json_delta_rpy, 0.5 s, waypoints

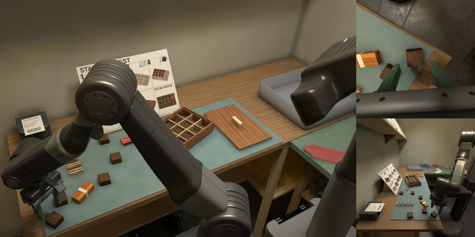R 408 396 923, 0 0 -100, -56 83 0, 58. Base. Camera -312 363 1741, 69 -40 -60, -48 -88 2

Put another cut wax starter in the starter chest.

{"arm": {"position": {"x": 0.9, "y": -1.7, "z": -44.1}}}
